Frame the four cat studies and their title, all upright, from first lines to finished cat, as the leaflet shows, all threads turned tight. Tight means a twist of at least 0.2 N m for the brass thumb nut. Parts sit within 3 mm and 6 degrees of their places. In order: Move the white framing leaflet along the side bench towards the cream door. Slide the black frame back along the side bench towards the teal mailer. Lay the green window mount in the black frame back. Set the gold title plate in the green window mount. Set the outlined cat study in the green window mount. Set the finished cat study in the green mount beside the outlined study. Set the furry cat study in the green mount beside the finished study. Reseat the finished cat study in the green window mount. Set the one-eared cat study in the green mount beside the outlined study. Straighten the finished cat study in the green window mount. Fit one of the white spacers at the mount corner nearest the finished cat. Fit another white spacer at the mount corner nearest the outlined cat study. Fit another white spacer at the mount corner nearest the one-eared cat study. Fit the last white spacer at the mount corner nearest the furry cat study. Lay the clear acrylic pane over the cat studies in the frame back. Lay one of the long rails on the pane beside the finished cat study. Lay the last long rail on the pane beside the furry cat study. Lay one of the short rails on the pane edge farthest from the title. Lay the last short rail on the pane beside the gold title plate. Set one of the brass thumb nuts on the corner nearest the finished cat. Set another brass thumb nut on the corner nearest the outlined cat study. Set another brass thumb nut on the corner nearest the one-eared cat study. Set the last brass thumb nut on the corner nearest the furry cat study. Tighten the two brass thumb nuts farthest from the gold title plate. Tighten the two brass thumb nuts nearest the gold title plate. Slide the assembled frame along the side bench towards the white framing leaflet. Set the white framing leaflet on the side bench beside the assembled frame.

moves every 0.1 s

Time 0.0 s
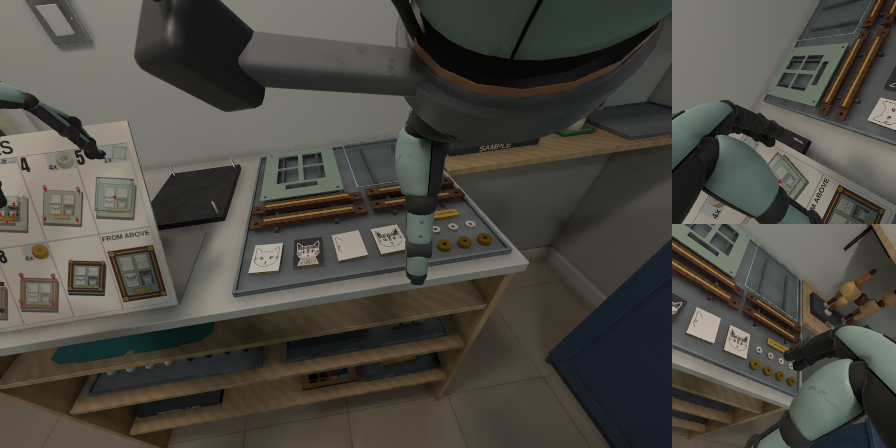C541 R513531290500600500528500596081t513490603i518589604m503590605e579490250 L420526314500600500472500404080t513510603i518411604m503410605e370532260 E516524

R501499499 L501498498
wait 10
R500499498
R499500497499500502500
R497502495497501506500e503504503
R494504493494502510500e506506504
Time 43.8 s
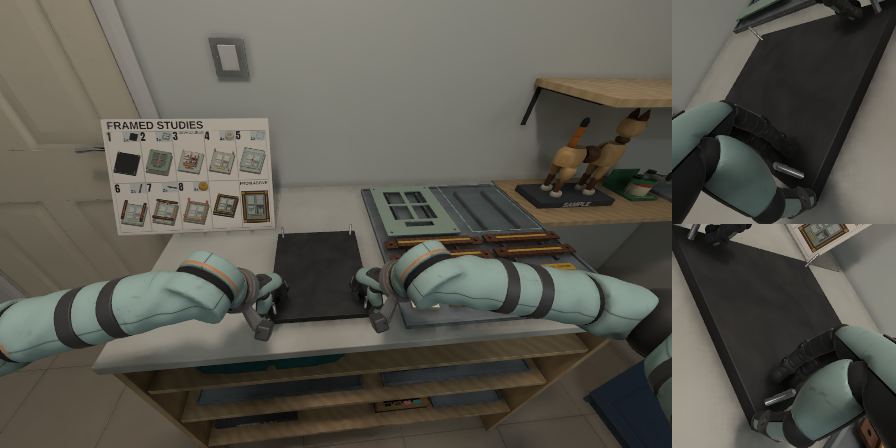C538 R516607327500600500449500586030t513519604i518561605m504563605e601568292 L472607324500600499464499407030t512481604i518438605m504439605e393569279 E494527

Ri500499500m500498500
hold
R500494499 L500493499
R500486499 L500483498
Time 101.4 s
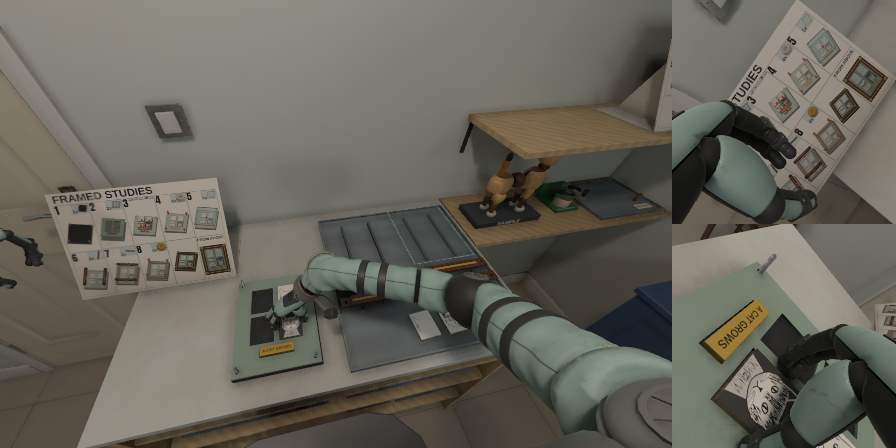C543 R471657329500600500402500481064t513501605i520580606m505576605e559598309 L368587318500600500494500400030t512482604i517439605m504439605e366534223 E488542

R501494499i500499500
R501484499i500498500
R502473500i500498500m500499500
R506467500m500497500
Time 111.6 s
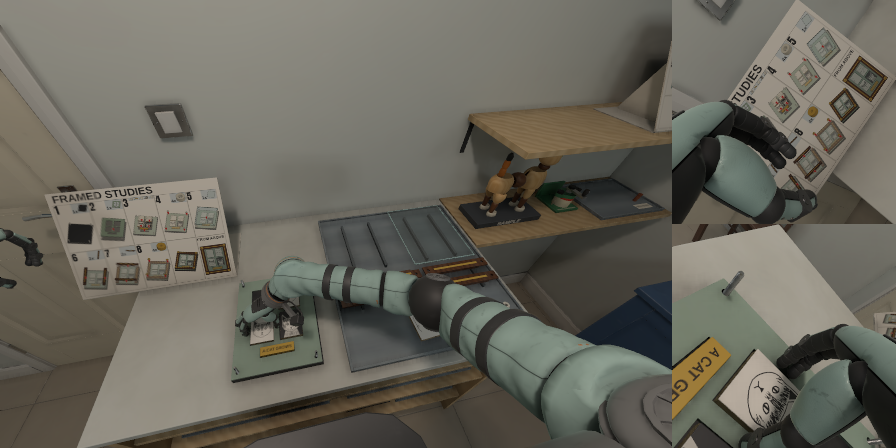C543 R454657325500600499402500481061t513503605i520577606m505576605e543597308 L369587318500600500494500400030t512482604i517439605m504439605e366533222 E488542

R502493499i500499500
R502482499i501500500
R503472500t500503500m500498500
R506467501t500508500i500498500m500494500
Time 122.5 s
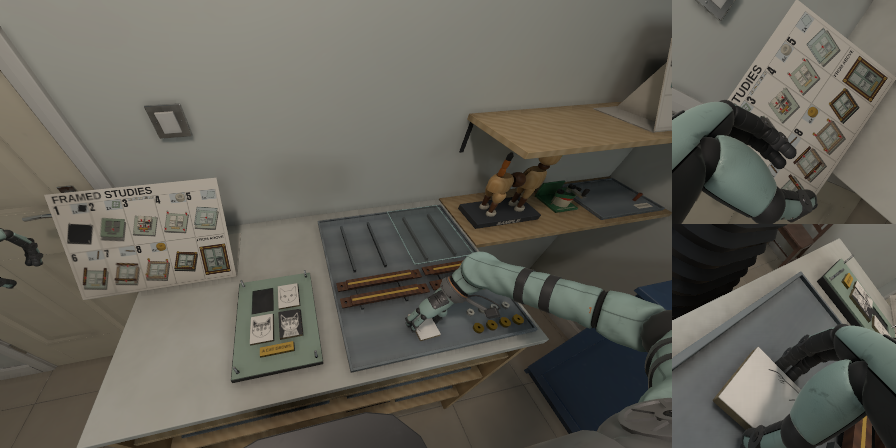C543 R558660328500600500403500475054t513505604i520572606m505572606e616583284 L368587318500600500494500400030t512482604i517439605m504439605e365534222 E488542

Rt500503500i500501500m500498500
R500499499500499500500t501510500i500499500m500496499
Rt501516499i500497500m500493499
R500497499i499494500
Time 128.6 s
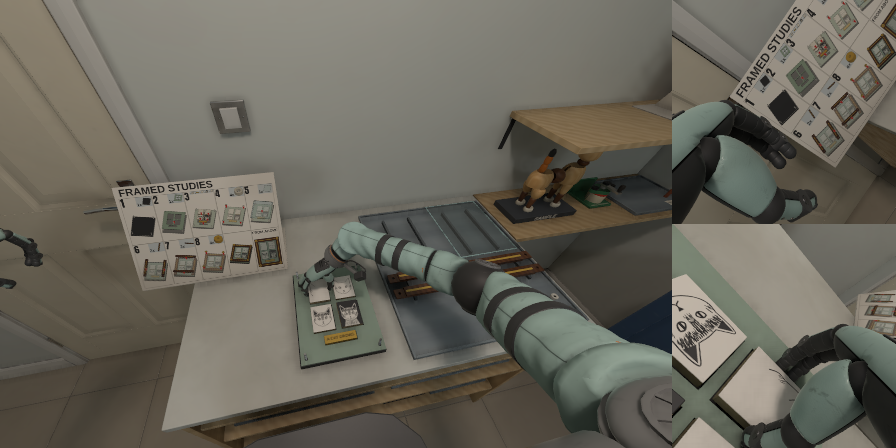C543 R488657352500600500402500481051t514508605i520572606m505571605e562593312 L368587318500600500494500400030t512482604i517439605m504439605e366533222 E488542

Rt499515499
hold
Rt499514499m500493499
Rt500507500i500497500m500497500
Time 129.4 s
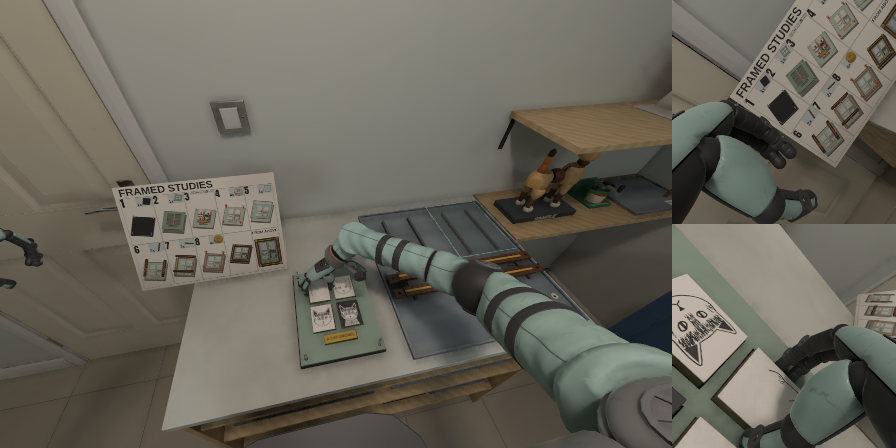C543 R488657352499600500402500481055t514505605i520573606m505572605e562593312 L368587318500600500494500400030t512482604i517439605m504439605e366533222 E488542

Rt500497500i500504500m500504500
Rt500497500m500505500
Ri500501500m500506500
R501493499i500499500
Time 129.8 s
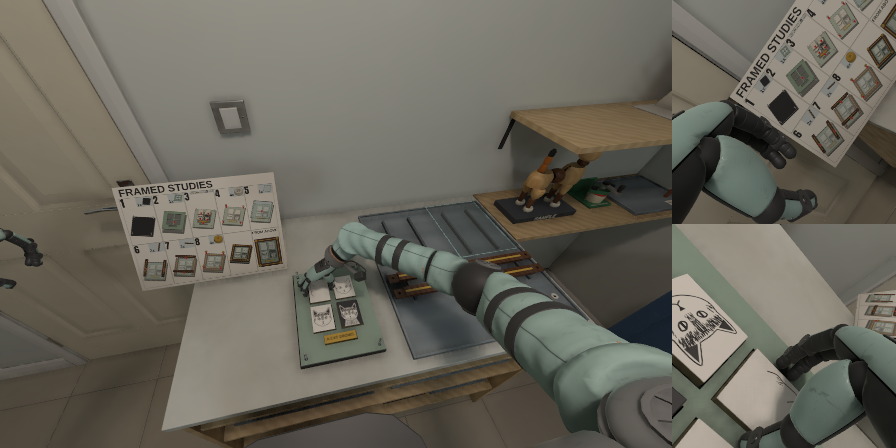C543 R488657352500600500402500481060t514503605i520576606m505574605e562593312 L368587318500600500494500400030t512482604i517439605m504439605e366533222 E488542

R501483499m500505501
R502473499m500501500
R504468497t499500500i500501500m500499500
R512472491e522486505
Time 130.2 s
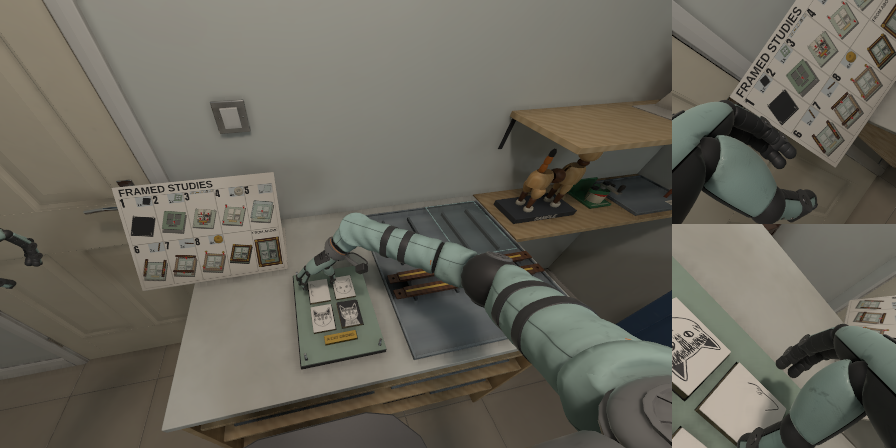C543 R489647352500600500402500481062t514502605i520576606m505578605e567589314 L368587318500600500494500400030t512482604i517439605m504439605e366533222 E488542

R523481482t499500500
R531490477
R534496474499501500500
R533501474
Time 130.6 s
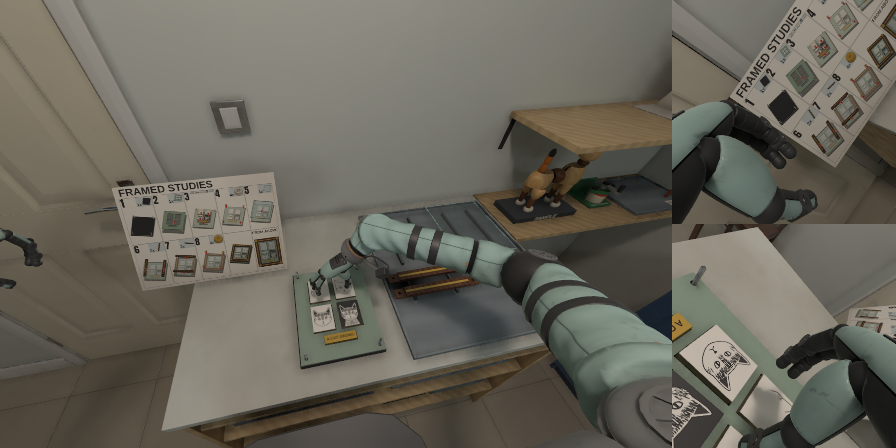C543 R498643344500600501402500481062t513502605i520576606m505578605e583586311 L368587318500600500494500400030t512482604i517439605m504439605e366533222 E488542

R531505476
R523511482
R512518491
R504516497
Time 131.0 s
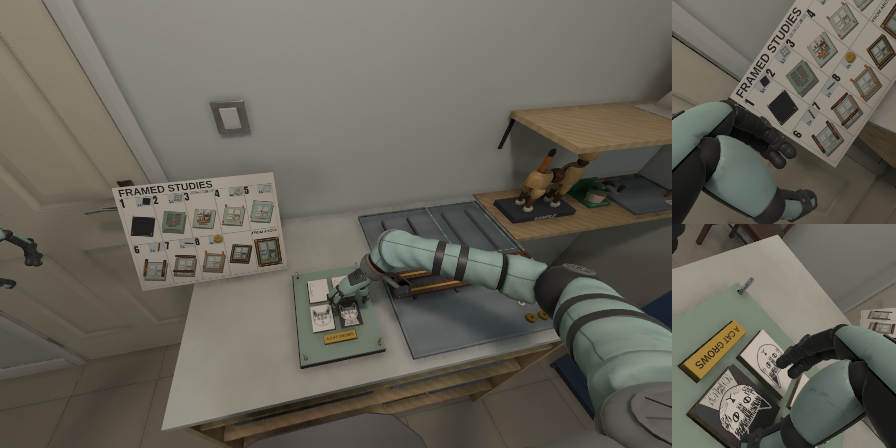C543 R509646336500600500402500482062t513502605i520576606m505578605e592588305 L368587318500600500494500400030t512482604i517439605m504439605e365534222 E488542

hold
hold
hold
hold
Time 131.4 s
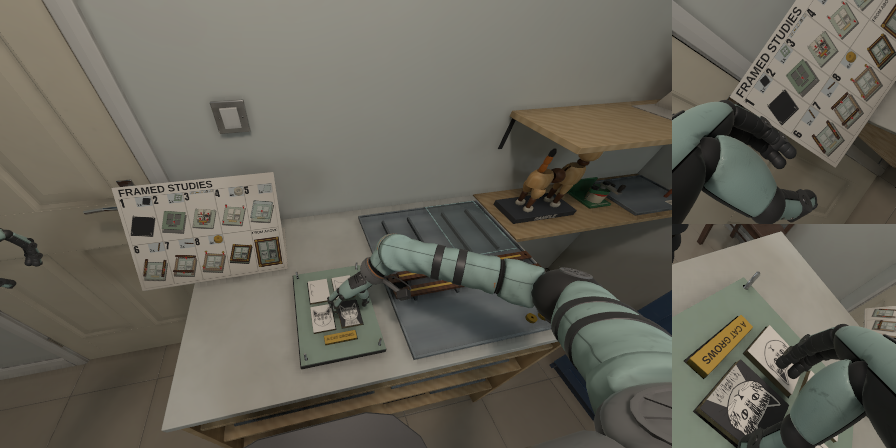C543 R510649335500600500402500482062t513502605i520576606m505578605e592589304 L368587318500600500494500400030t512482604i517439605m504439605e366533222 E488542

hold
R502505500500500503500t500499500i500501500
R502511500500499505500
R501513500500499504500
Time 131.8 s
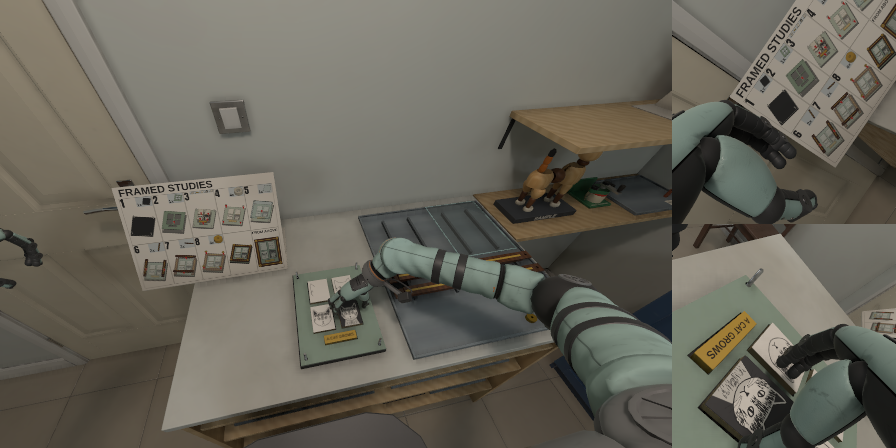C543 R510652335496600499402496481063t513501605i520577606m505578605e592591303 L368587318500600500494500400030t512482604i517439605m504439605e366533222 E488542

R501513499
R501510499
R500506499
R501502499500500500500
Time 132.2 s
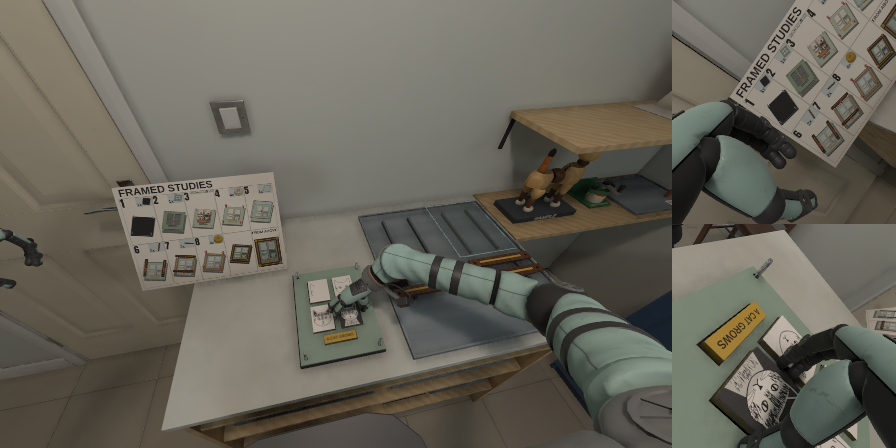C543 R509657335495600499402495481064t513501605i520577606m505578605e590594302 L368587318500600500494500400030t512482604i517439605m504439605e366534222 E488542

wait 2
Rt500502500m501497500
Rt500504500i500497500m501495500
R501500499
Rt500504500m500495500
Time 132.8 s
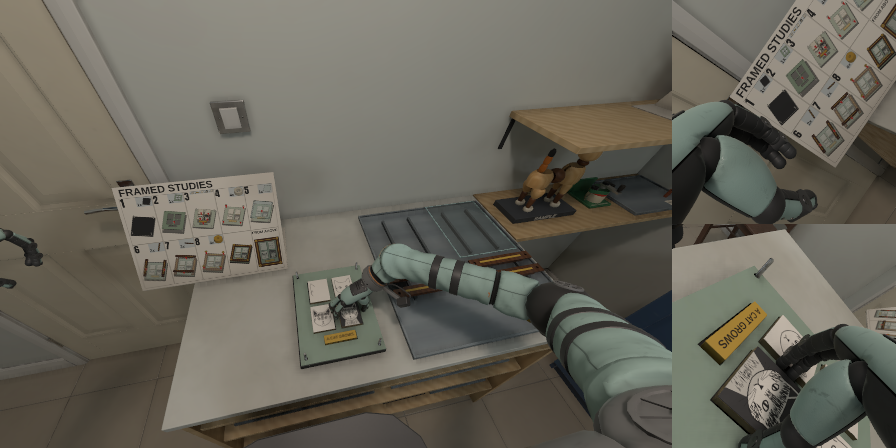C543 R510657335495600499402495481061t512501605i520576606m506574605e590594302 L368587318500600500494500400030t512482604i517439605m504439605e366534222 E488542

Rt500505500i500498500m500495500
Ri500497500m500495500
Rt500506500m500495500
Ri500497500m499500500
Rt500506500i500497499
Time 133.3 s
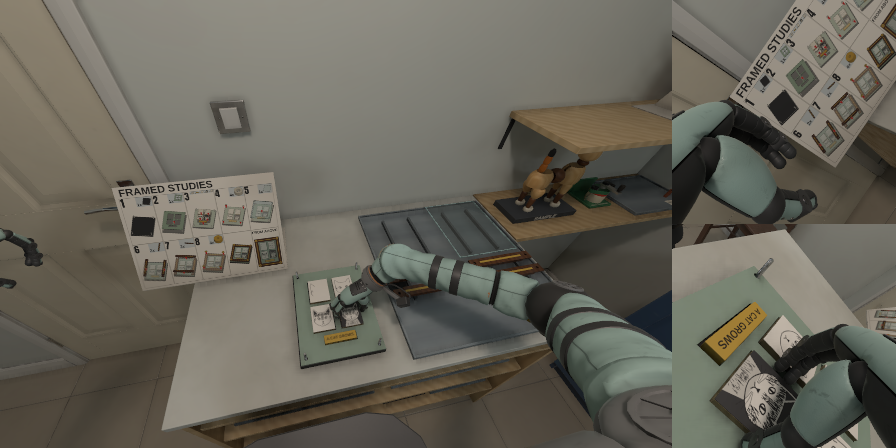C543 R509657335495600499402495481054t512504604i520572606m506569606e590594302 L368587318500600500494500400030t512482604i517439605m504439605e366534222 E488542

Rt500501500
Ri500496500
Rt501504500i500499500m500498499
Rt501509500i500497500m500496499
hold
R501499499t501510500i500497500
R501495499m500497500
R501490499500500500500t500509500i500496500
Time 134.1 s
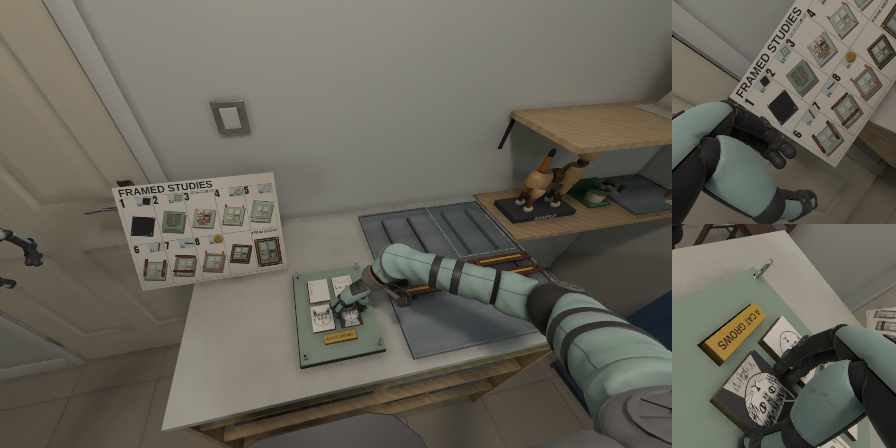C543 R509656335495600499402495481048t513507604i520568605m505569605e590594302 L368587318500600500494500400030t512482604i517439605m504439605e366534222 E488542

R501489500500501497500t500508500i500496500m500495500
R501491500501502495500t500509500i500495500m500493499
R501495500
R501497499t501511499i499495499m500491498
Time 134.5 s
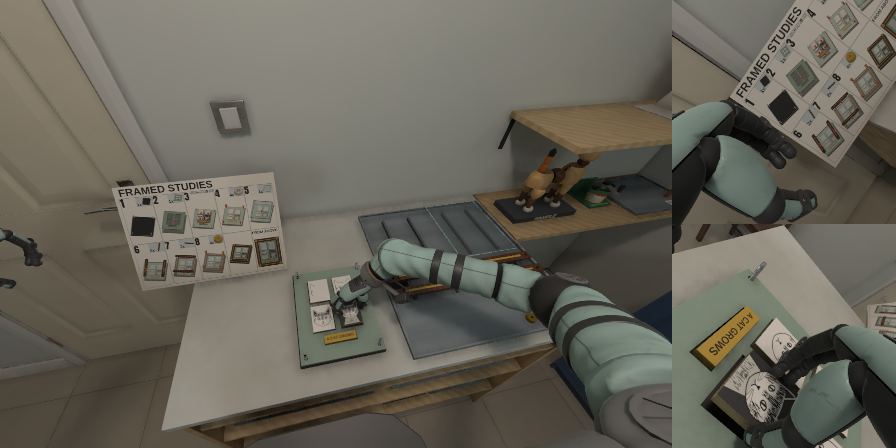C543 R510653336500600500402500483045t513509605i520564605m505569606e591591303 L368587318500600500494500400030t512482604i517439605m504439605e366533222 E488542

R501498499t501513499m500489498
Rt501514498i500497499m500488497
Ri500497500
R501500500499499501500
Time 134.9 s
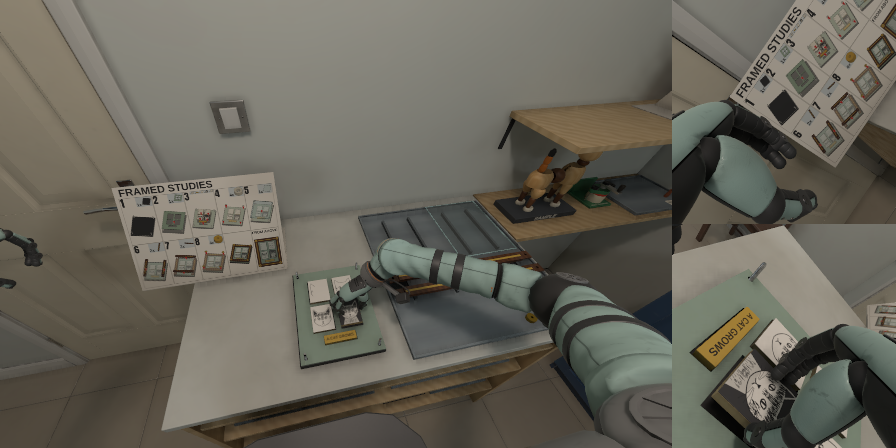C543 R510653335500600500402500483042t513510604i520560604m505570606e591591303 L368587318500600500494500400030t512482604i517439605m504439605e366533222 E488542

R501500500499499502500
R502500499499499503500
R502501499499499504500
R502502500499499504500
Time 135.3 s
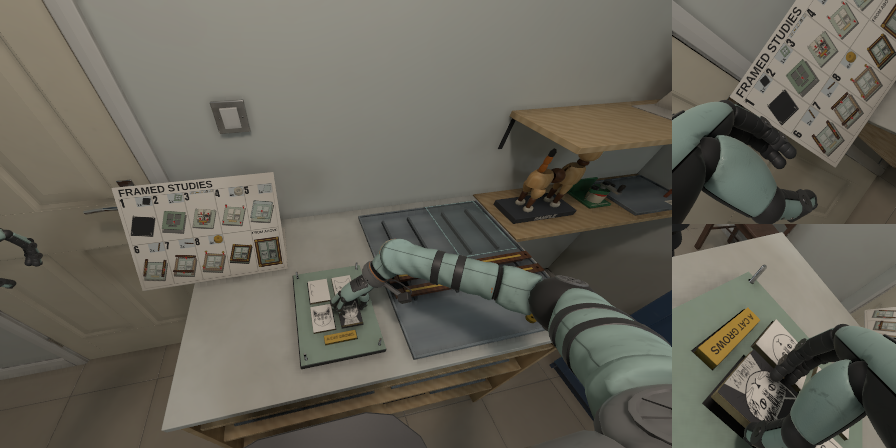C543 R510654336496600498402495481042t513510604i519559605m505570606e591592302 L368587318500600500494500400030t512482604i517439605m504439605e366533222 E488542

R501502500499499503500
R501504499
R501505499
R501503499t500514498i500497500m500489498
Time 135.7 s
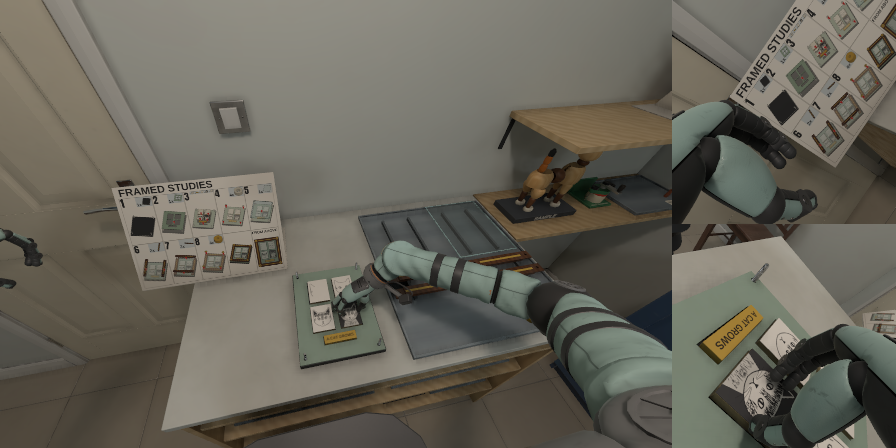C543 R510656336493600497402493480030t514517604i519559605m505560603e590594302 L368587318500600500494500400030t512482604i517439605m504439605e366533222 E488542

hold
hold
hold
hold
R500499499500500500500
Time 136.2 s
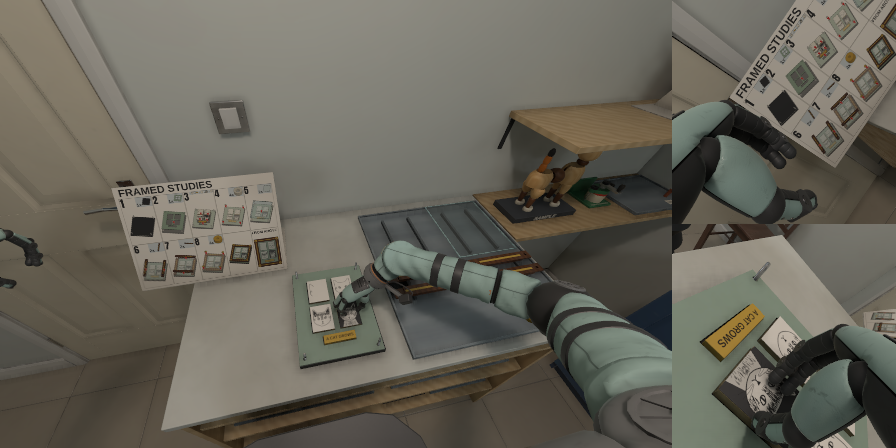C543 R510656336494600497402493480024t513519603i519556605m505556603e590594302 L368587318500600500494500400030t512482604i517439605m504439605e365534223 E488542

hold
hold
hold
hold
R499499499
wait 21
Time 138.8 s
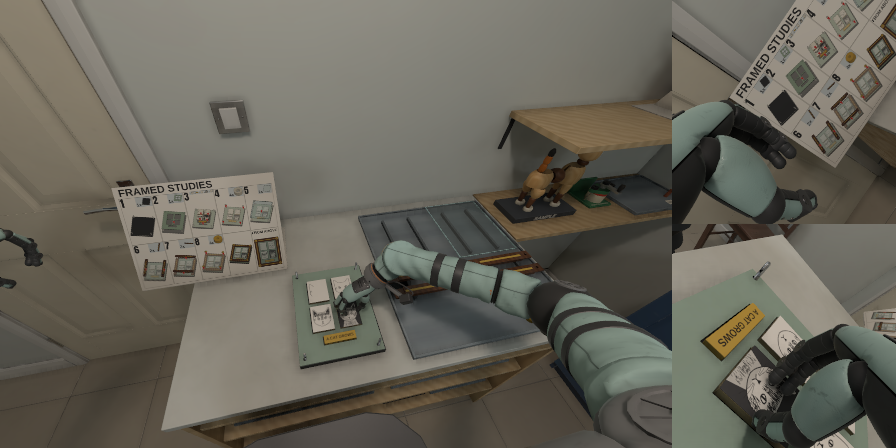C543 R510656336494600497402493480024t513520603i519556605m505556603e590594302 L368587318500600500494500400030t512482604i517439605m504439605e365534222 E488542

R499487499t500503500i500501500m501501501
R500476499t500505499
R506470499500503500500t500506499i500500499m501500500
R516469500500508500500t499497501i501502501m500501501
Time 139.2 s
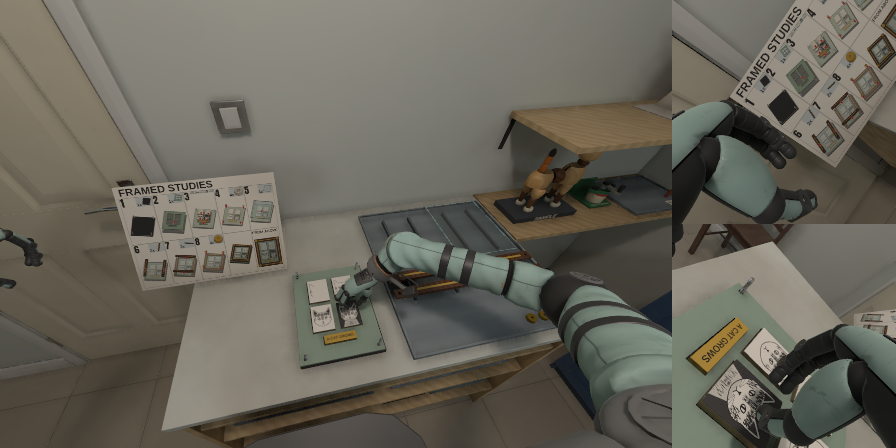C543 R512646336494600498402494484019t513525603i519557604m506557604e594590302 L368587318500600500494500400030t512482604i517439605m504439605e366534222 E488542

R528479501499513500500
R538491502499518499500
R547497502499523499500
R552499503499525499500
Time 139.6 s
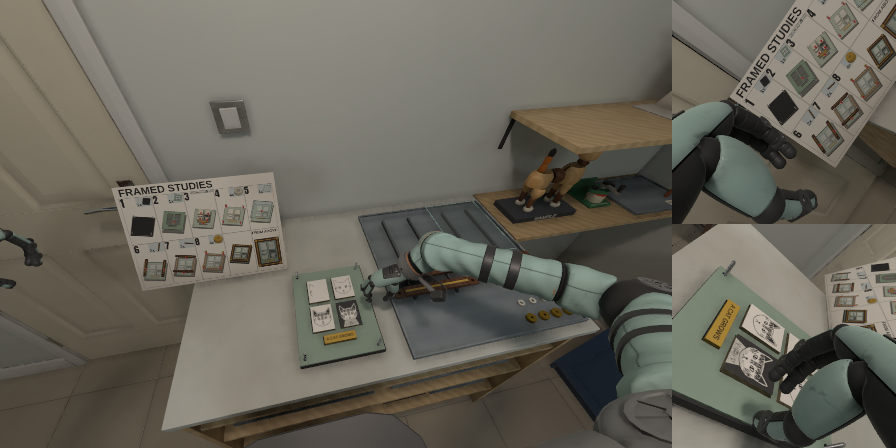C543 R530642337494600498401495514026t513520604i520559606m505558605e608582295 L368587318500600500494500400030t512482604i517439605m504439605e366533222 E488542

R553499503499526499500
R552499503499527499500
R552499503499527498500
R552499503499526498500
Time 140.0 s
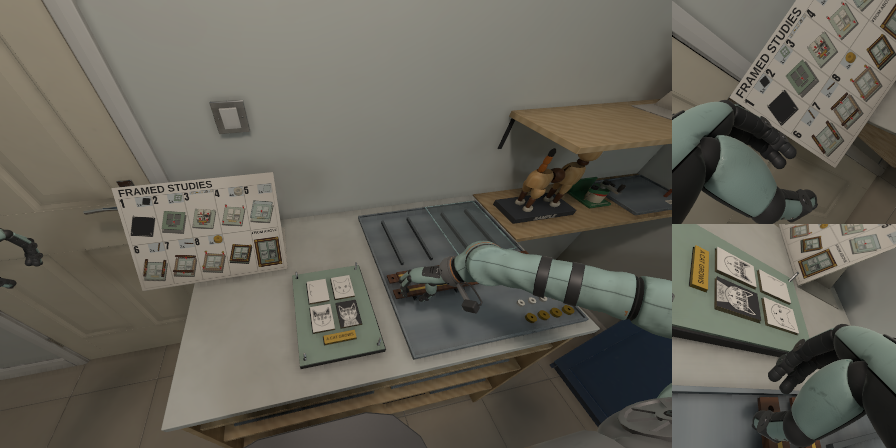C543 R552642339496600499415497552026t513520604i520559606m505558605e621572282 L368587318500600500494500400030t512482604i517439605m504439605e365534223 E488542

R552499503499526499500
R553500503499526499500
R553499503500526498500
R552499503500526498500
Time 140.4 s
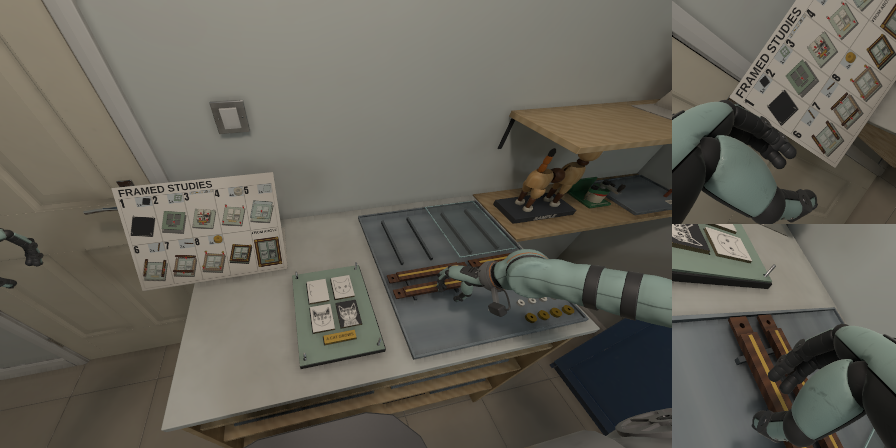C543 R573642340497600499438499578026t513520604i520559606m505558605e627562273 L368587318500600500494500400030t512482604i517439605m504439605e365534223 E488542

R552499503500526499500
R552499503500526499500
R552499503500527498500
R552499503500527498500
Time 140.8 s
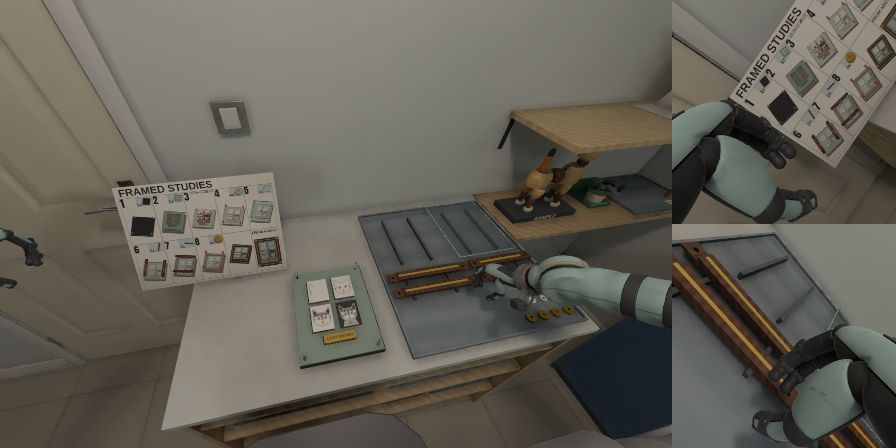C543 R598643342498600499478500598026t513520604i520559606m505558605e630557265 L368587318500600500494500400030t512482604i517439605m504439605e365534223 E488542

R553499504500527499500
R552499504500527499500
R550499503500525498500
R546501502500523498500
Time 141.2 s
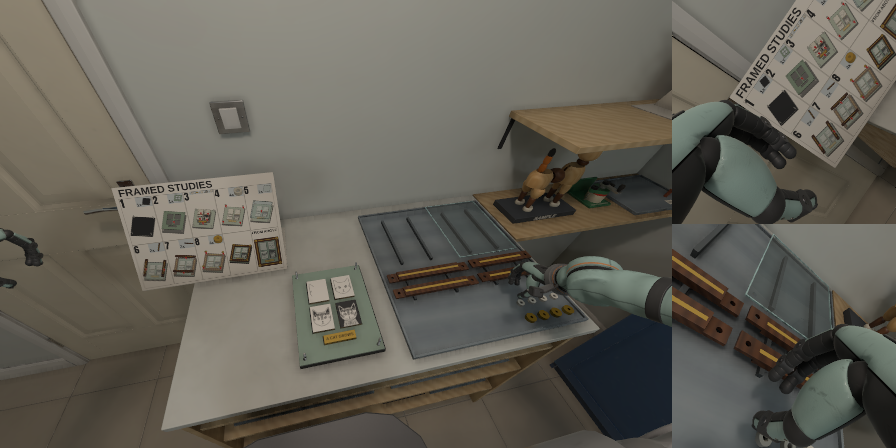C543 R620642343499600500516500599026t513520604i520559606m505558605e631557261 L368587318500600500494500400030t512482604i517439605m504439605e365534223 E488542

R536510502500519499500
R525519502500514499500
R513523501500507499500
R504523500
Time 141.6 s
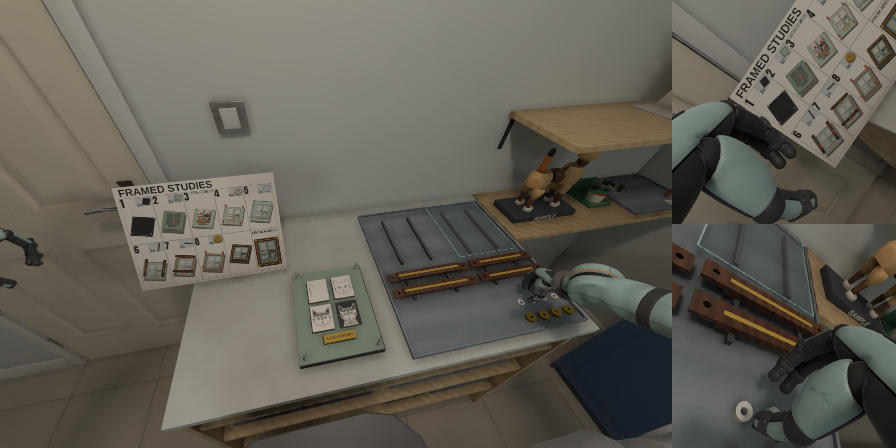C543 R630650344500600500532500595026t513520604i520559606m505558605e630566260 L368587318500600500494500400030t512482604i517439605m504439605e365534223 E488542

R499514499
hold
R499499499
hold
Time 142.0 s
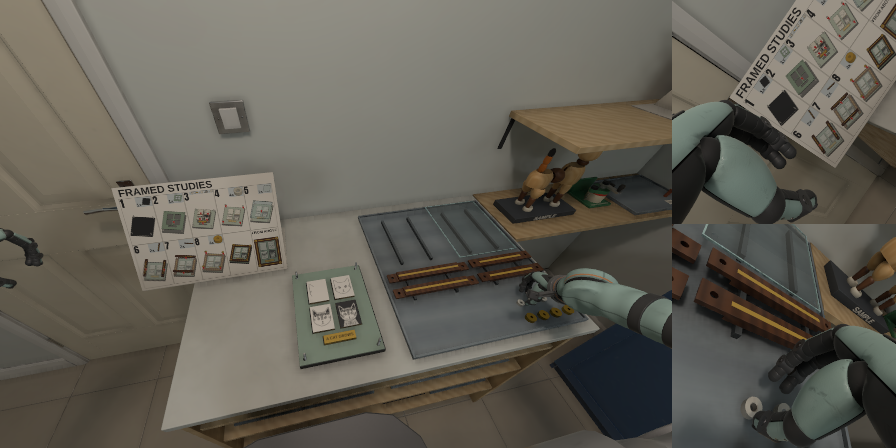C543 R630654344500600500533500595026t513520604i520559606m505558605e629570260 L368587318500600500494500400030t512482604i517439605m504439605e365534223 E488542

R500500499
R501504500
R501509500501501500500
R501512499
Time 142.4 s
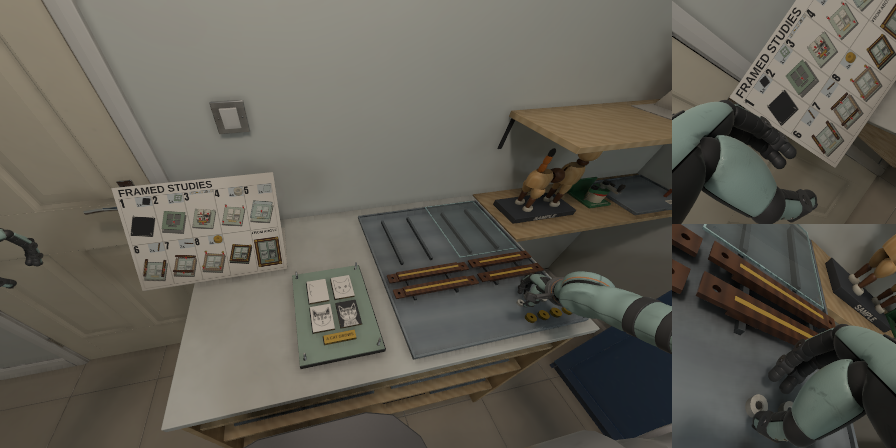C543 R630657344500600501533500594026t513520604i520559606m505558605e629572260 L368587318500600500494500400030t512482604i517439605m504439605e365534223 E488542

R500512499
R500509499
R500506499
R500502499
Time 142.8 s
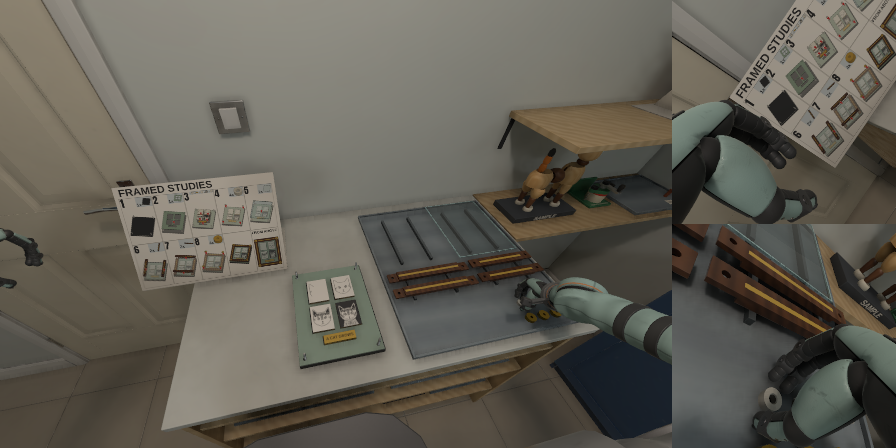C543 R630661344500600501533499594026t513520604i520559606m505558605e627576260 L368587318500600500494500400030t512482604i517439605m504439605e365534223 E488542

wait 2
Rt500502500i500496500m500497500
Rt500505500i500494500m500495500
Ri500493500
R500500499t500504500i499492499m500495500
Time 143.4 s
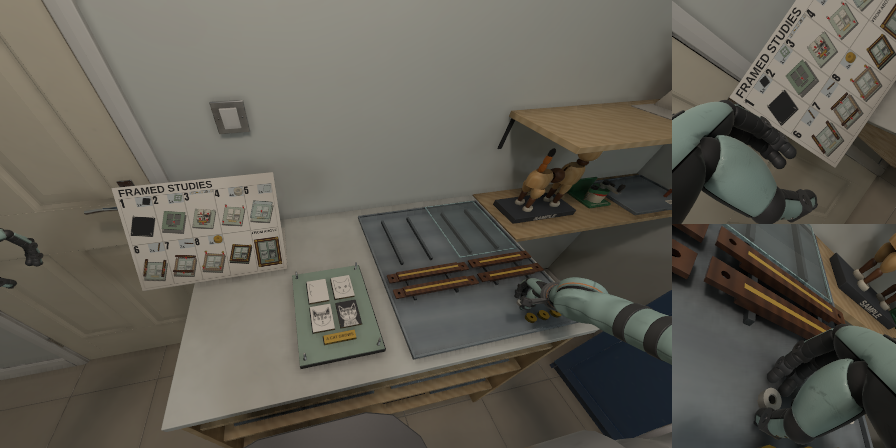C543 R630661344500600501533499594019t513524604i521557606m505554605e627577260 L368587318500600500494500400030t512482604i517439605m504439605e365534223 E488542

Rt500503500i499491499m500495500
Rt500503500i499491499m500495500
Rt500503500m500495500
Rt500499500i500492499m500500499
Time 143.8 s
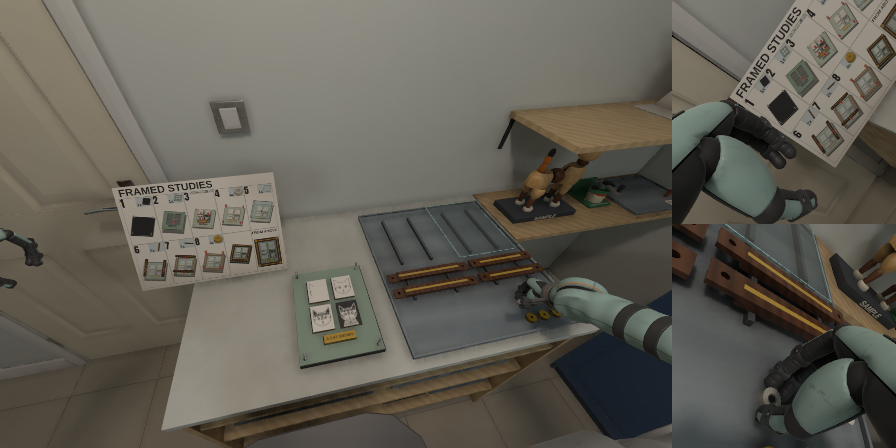C543 R630661344500600501533499594012t513525605i520551606m505550606e627577260 L368587318500600500494500400030t512482604i517439605m504439605e365534223 E488542

Rt500501500i500496499m500499499
Rt500506499i499496499m500497499
R500499498t501509498i499496498m500496499
R500490498
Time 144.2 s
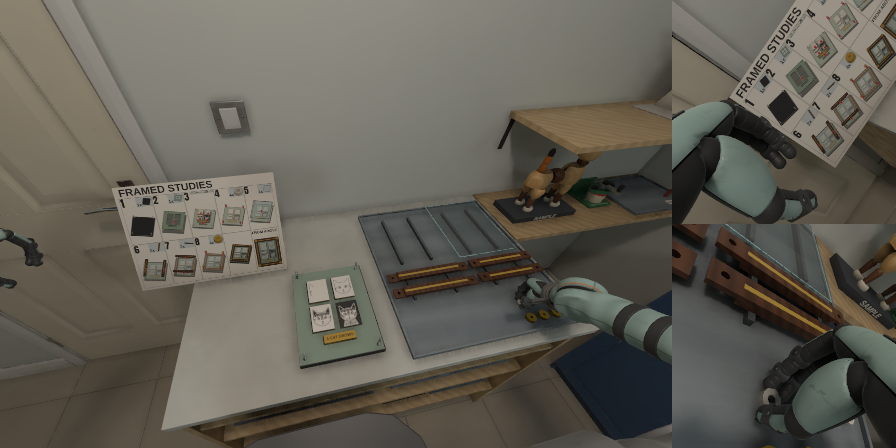C543 R630661344500600501533499594011t513526605i521550606m506550605e627576260 L368587318500600500494500400030t512482604i517439605m504439605e365534223 E488542

R500478499t501508498i499495498m500495498
R500469500
R498466499
R487468496500498500500
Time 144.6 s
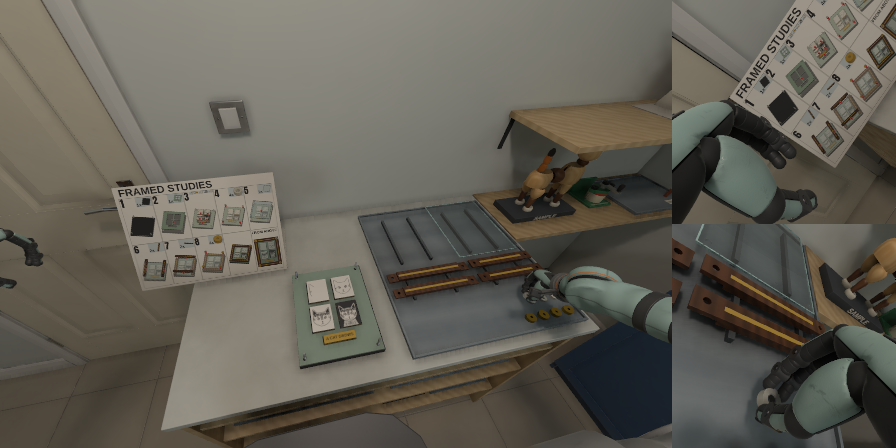C543 R630649344500600501533499594010t513526605i521549606m506549605e630566259 L368587318500600500494500400030t512482604i517439605m504439605e365534223 E488542

R475474492499496500500
R464485489499494500500
R455494487500493500500
R452498486500493501500
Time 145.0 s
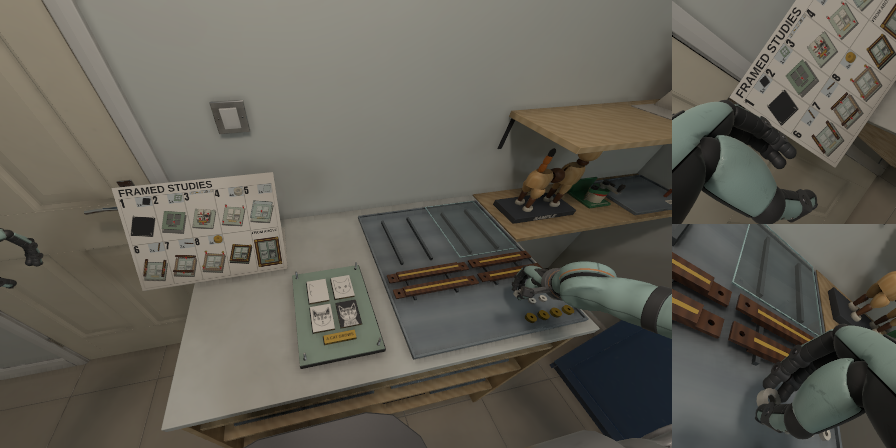C543 R615642340501600500526499597010t513526605i521549606m506549605e631562257 L368587318500600500494500400030t512482604i517439605m504439605e365534223 E488542

R452499486500493501500
R452499486500493500500
R451499486500493501500
R451499486500493501500
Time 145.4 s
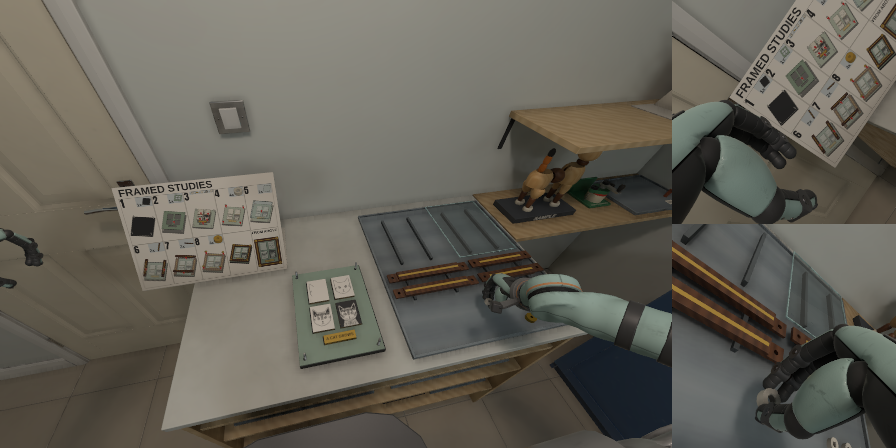C543 R593642334500600501515499599010t513526605i521549606m506549605e630569255 L368587318500600500494500400030t512482604i517439605m504439605e365534223 E488542

R451499485500493500500
R452499486500493500500
R452499486499492501500
R452499486499492501500e487527510
